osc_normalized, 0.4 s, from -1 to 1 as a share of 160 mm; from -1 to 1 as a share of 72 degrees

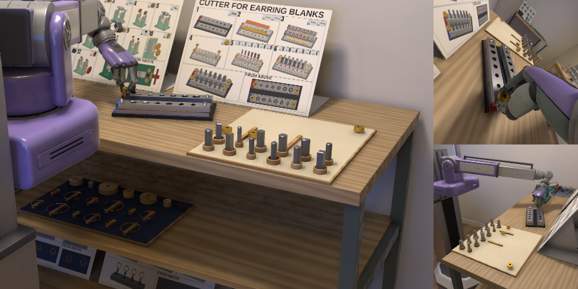R 688 206 52, 1 -3 -100, -23 -97 3, 17, tips 18 30 122, 24 63 123, 6 62 122, -8 28 64, -17 31 57. Base. Camera -864 -854 626, 83 42 -37, 45 -89 1

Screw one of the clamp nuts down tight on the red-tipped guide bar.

[-0.003, 0.001, 0.001, -0.002, 0.000, -0.113, 0.95, -0.006, -0.035, 0.016, 0.003, 0.025, 0.005, 0.006, 0.022, 0.010, 0.000, 0.000, 0.000, 0.000, 0.000, 0.000, 0.000, 0.000, 0.000]
